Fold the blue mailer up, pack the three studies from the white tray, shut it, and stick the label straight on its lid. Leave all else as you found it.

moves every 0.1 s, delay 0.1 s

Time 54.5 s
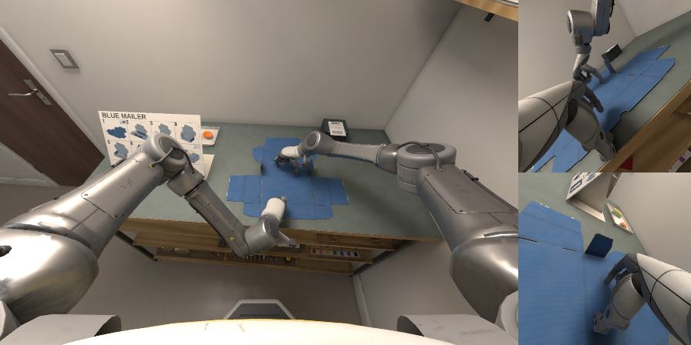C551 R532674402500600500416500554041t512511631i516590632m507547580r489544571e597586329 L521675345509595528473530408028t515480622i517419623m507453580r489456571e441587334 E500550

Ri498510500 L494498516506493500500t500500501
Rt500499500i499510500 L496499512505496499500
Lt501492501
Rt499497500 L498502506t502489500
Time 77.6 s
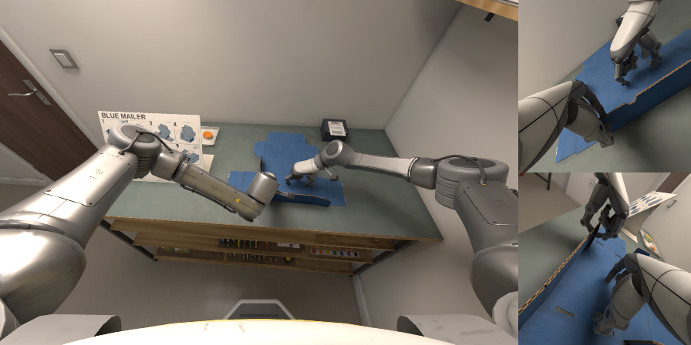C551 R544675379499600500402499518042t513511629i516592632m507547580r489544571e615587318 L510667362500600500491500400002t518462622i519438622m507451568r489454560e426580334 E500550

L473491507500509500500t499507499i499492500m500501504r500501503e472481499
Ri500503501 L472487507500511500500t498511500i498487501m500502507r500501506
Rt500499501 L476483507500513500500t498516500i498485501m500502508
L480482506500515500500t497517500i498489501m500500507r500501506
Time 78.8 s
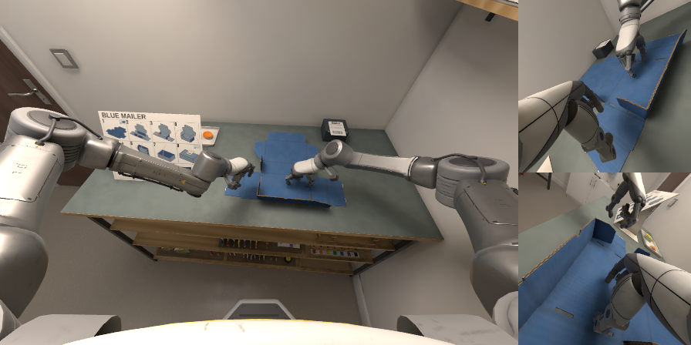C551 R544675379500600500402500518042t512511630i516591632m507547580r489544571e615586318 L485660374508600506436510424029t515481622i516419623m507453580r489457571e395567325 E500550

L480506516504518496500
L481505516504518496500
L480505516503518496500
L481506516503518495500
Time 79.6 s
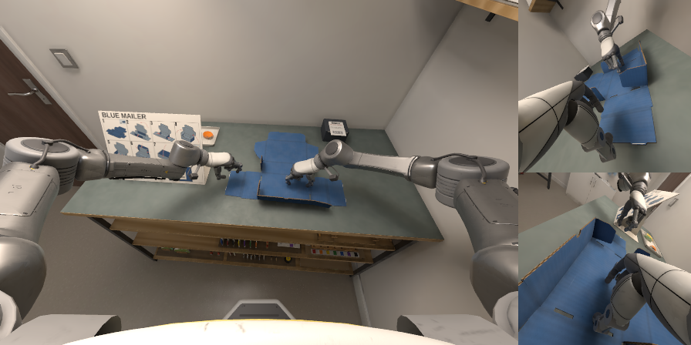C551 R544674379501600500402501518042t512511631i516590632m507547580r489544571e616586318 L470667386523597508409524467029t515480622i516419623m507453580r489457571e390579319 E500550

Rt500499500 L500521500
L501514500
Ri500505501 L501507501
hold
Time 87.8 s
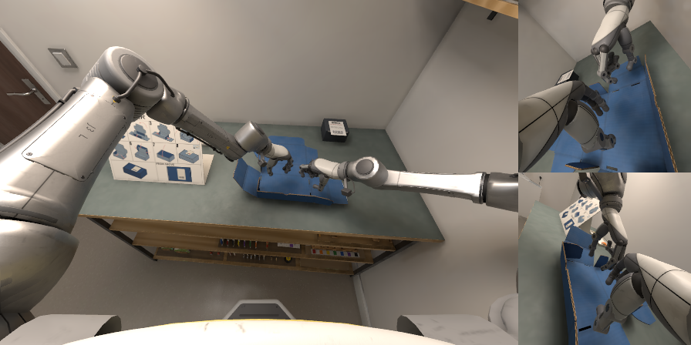C551 R549655367473596512433473569028t515520622i516581623m507547581r489544572e639574297 L520655380499600499408499461050t513481634i525416635m507416635r489457570e439546339 E500550

R506503480501519503500 L499529498t500501500
R506504478500519500500 L498528499
R507505476500519498500 L498525499
R508505475499519496500 L499521498
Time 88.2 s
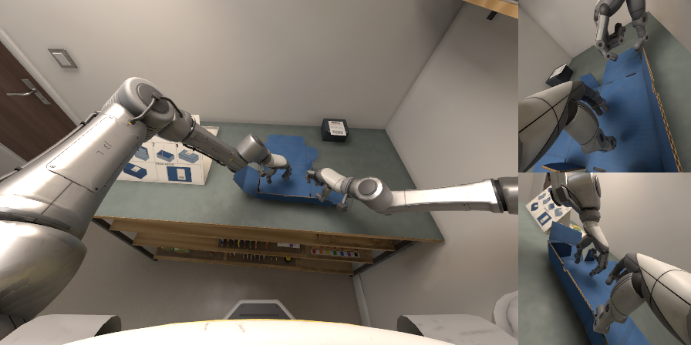C551 R553656359474594520456470585028t515520622i516581623m507547581r489544572e641567296 L521668380499600499408499461052t513483634i525415635m506415635r489457571e440559339 E500550

R509505475499519495500e497502504 L499516498
R509506475499519495500e496508504 L499513499
R508506474499519495500e494514504 L499511499
R507506474499519495500 L498513498
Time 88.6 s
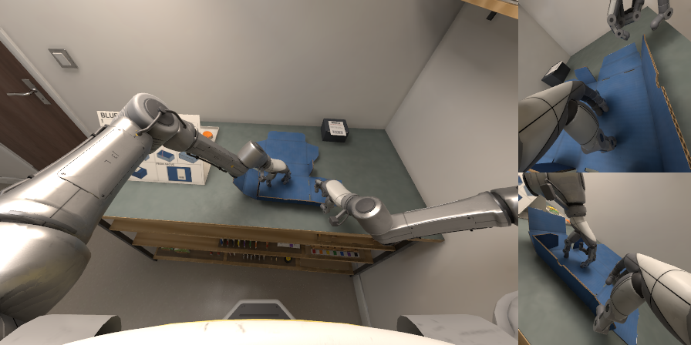C551 R558659349486596525481473594028t515520622i516581623m507547581r489544572e641567297 L521674380500600500408500461051t513483634i525417635m506417635r489457571e440566338 E500550

R507506477499519495500
R507509479498519495500 Lm501498501
R507517481499517496500e489529503 Lt500499500i500498501
R505526484499514496500e486532503 Li500497501m501497501
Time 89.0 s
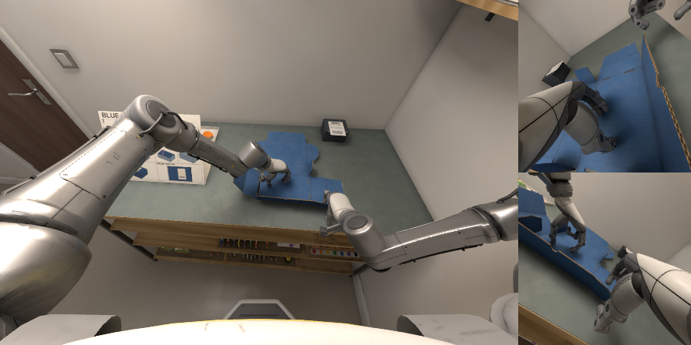C551 R563662340499597525507475597028t515520622i516581623m507547581r489544572e639576298 L521674381500600500408500461051t513484634i526417635m507417635r489457571e441567339 E500550

R502531491500508497500e487529502 L497513498
R499529497500503499500e490522501
R498518500 Li500496501m500496501
Lt500498501m500496502
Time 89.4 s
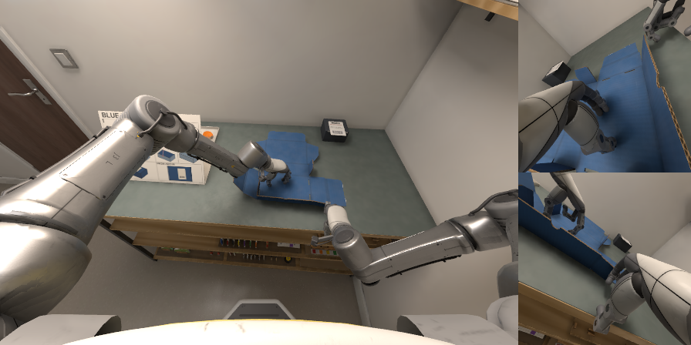C551 R564674336504597525516475596028t515520622i516581623m507547581r489544572e634587298 L521674382500600500408500461051t513484634i526417635m507417635r489457571e441567339 E500550

Lm500495502
Li500495502
Lt500498500i500495501
hold
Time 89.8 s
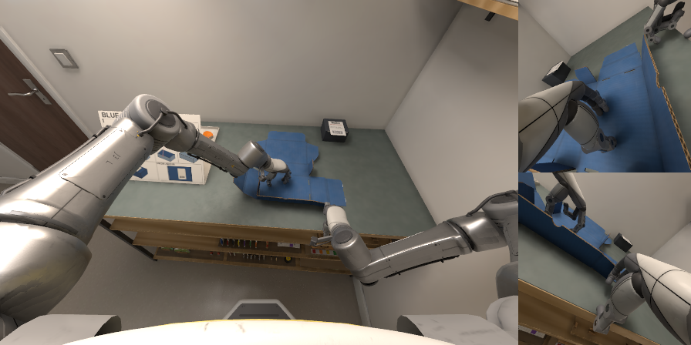C551 R564674337504597525516475596028t515520622i516581623m507547581r489544572e634588298 L521673382500600500408500461051t513483634i526417635m507416635r489457571e441567340 E500550

R500500502 Li500494501m500495501
R500501503 Li500494501
hold
Li500493501
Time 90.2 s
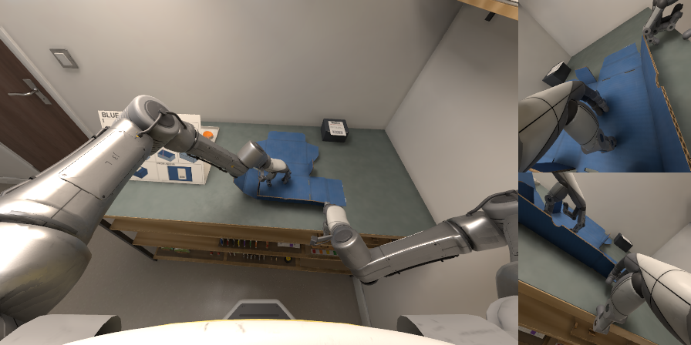C551 R564674337504597524516475596028t515520622i516581623m507547581r489544572e634588298 L521673382500600500408500461051t513483634i526417636m507416635r489457571e440567339 E500550

hold
Lm501495502
R501500502 Lt500498500
R502499505
R504497511500501500500 Li500492500
R506493520500505500500
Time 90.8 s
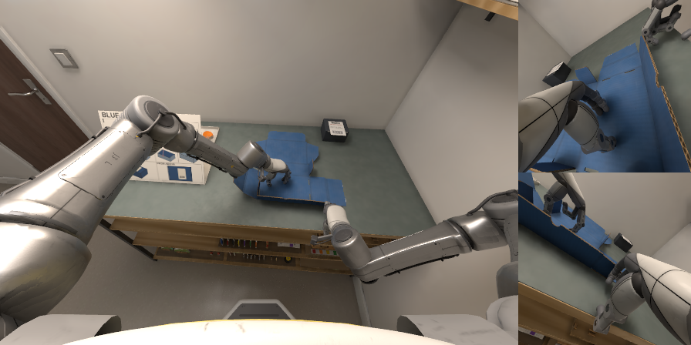C551 R565674338504597524516475596028t515520622i516581623m507547581r489544572e634588298 L521673382500600500408500461051t513483634i526417636m507415635r489457571e440568339 E500550

R505490528499509500500e495491512 Lm500495501
R501491532497512501500e490493517
R496492533495515501500e485497520 Lt500498501
R490493531493516502500e480500523
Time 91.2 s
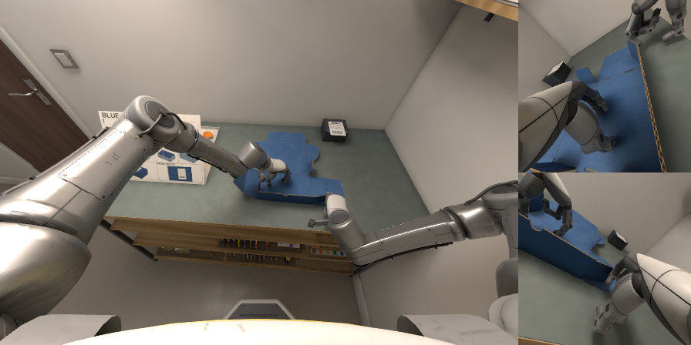C551 R566671349506597522527477593028t515520622i517581623m507547581r489544572e632585303 L521674382500600500408500461052t513483634i526415635m507415635r489457571e440568339 E500550

R484493528492514503500e478500524 Lm500495502
R480494523492508503500e480499521
R478494518492503503500e483496518
R477494512493500504500e485495516 Lt500499500i500494501
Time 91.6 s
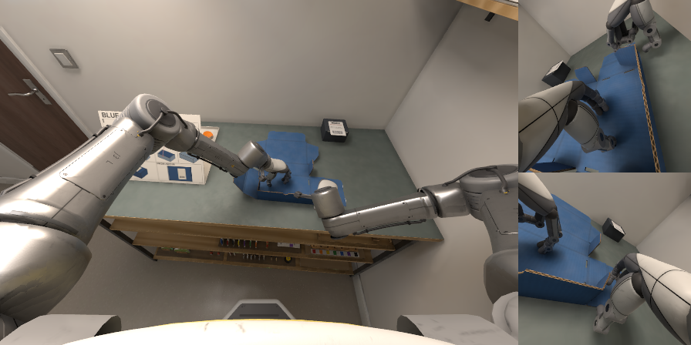C551 R560669359505599510545489588028t515520622i517581623m507547581r489544572e624585311 L521674381499600500408499461051t513482635i525415635m507415635r489457571e441567339 E500550

R478495507494500503500
R480496503496500502500
R483498500498500501500
hold
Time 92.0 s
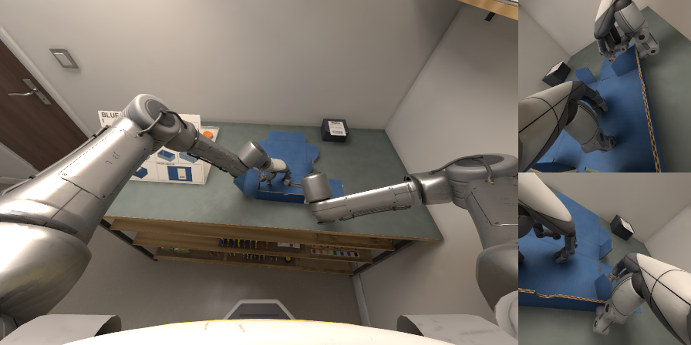C551 R551667362501600501546499589029t515519622i516582623m507547581r489544572e618584317 L521674381500600500408500461051t513483634i525415635m507415635r489457571e441567339 E500550

R497500500t500501500 Lt500499500
hold
Rt500501500
Rt500501500
Lt500499500i501494501
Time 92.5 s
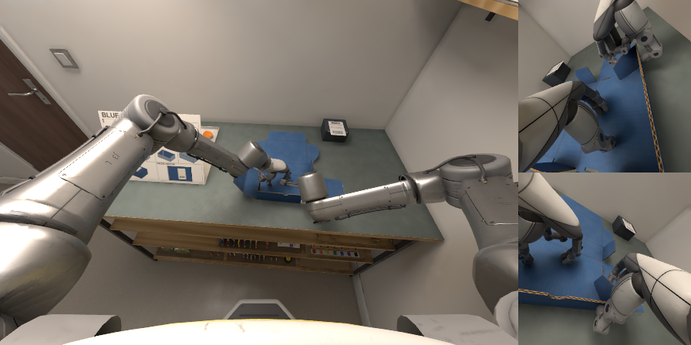C551 R549666362500600501546499589028t515520622i516582623m507547581r489544572e617584318 L521674381500600500408500461051t513483634i525415635m507415635r489457571e441567339 E500550

R498501502500498500500t500506499i501493498m500500498r500500498
R496503504500495500500t501512498i502487497m500500496r500500497
R494503503500492500500t501516497i503484496r500500497
R493502501500491500500t500513497i501490497m500500497r500500497
R494500500500491500500t501517497i501490498m500500497r500500497
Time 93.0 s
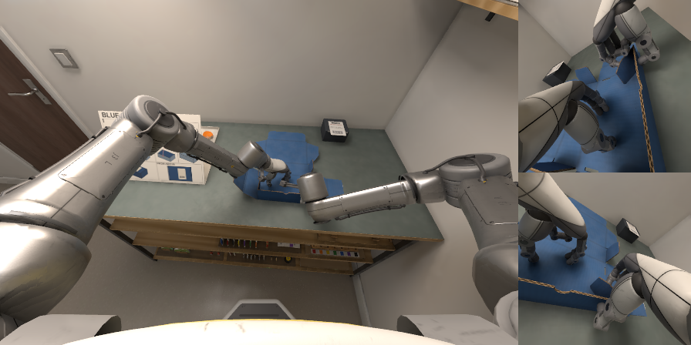C551 R547667362500600501540499592018t516525621i518571621m507547577r489544569e617584318 L521674382500600500408500461051t513483634i526415636m507415635r489457571e440567339 E500550

R494500500500491500500t501517496m500500497r500500497
R494500500500491500500t501516496i501493499m500500497r500500497e503493501 Li501494500
R495499501500491501500t501516496i501494499m500500497r500501497 Lt500500499
R495499501500492501500t501515496i501494499m500500497r500501497
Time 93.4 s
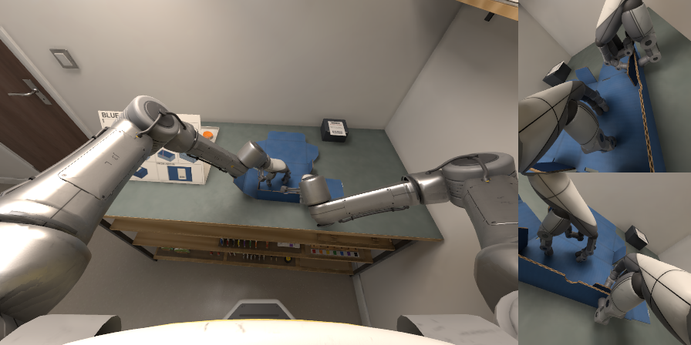C551 R545668361501600501527499596005t517533621i519563620m507547573r489544565e618583318 L521674382500600500408500461051t513483634i526415636m507415635r489457571e440568340 E500550

R496499500500493500500t501515496m500500497r500501497
R496499500500494500500t501515496i501495500m500500497r500501497 Lt500499500
R496499500500495500500t501514496m500501498 Lt500499501
R497500500499496500500t501514495i501494498m500501498r500501499
